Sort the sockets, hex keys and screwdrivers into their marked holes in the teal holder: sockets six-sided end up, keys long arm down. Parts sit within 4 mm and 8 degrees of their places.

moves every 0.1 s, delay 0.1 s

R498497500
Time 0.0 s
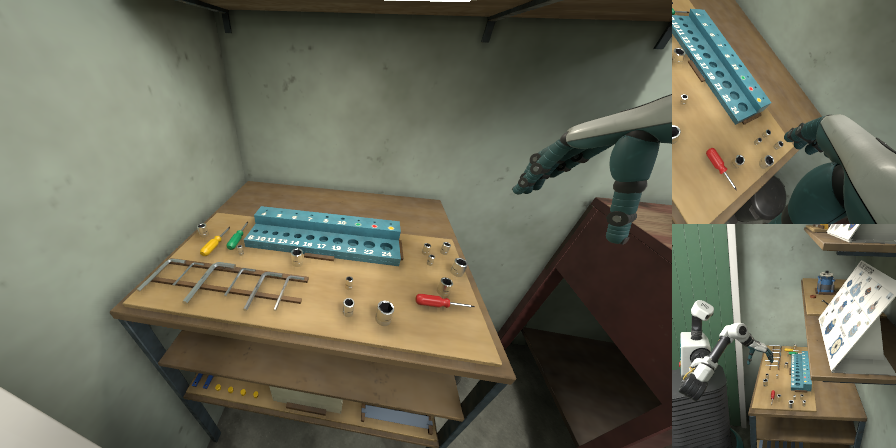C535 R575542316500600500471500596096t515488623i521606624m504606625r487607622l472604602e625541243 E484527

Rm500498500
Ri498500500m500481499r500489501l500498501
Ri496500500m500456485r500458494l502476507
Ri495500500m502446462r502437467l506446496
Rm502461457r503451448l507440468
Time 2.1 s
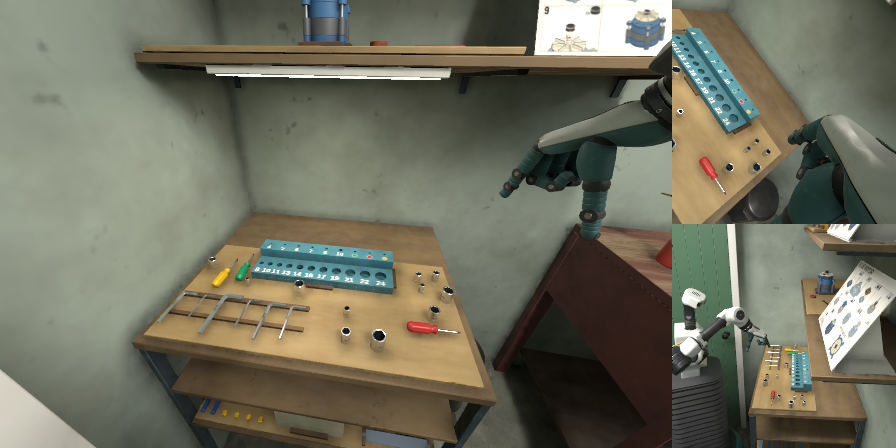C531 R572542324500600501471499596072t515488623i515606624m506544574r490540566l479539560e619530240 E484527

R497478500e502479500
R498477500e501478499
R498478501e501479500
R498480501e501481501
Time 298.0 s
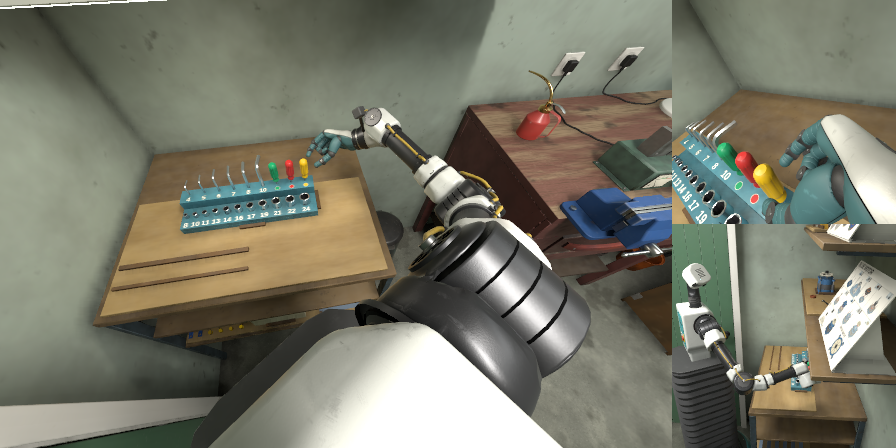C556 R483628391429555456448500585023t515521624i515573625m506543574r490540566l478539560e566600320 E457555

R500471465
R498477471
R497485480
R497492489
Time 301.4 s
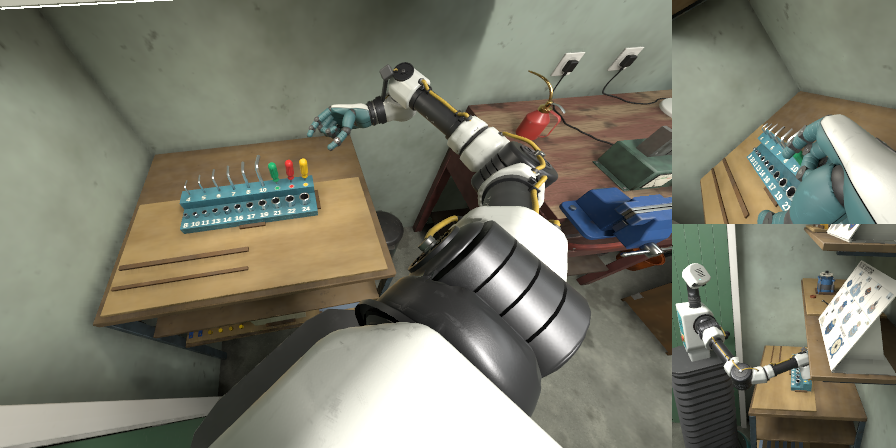C556 R491602379437539433427500569039t515510624i515584626m506543574r490540566l478539560e577581324 E457555

hold
hold
hold
hold
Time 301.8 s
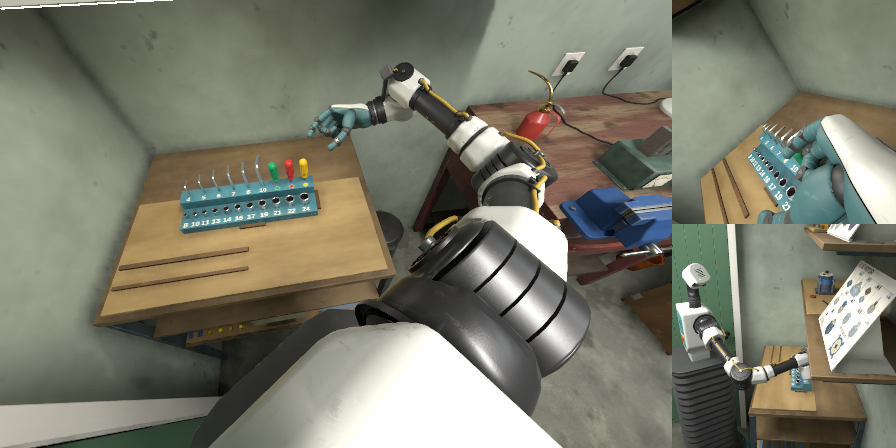C556 R491602379437539433427500569039t515510624i515584626m506543574r490540566l478539560e577581324 E457555

done
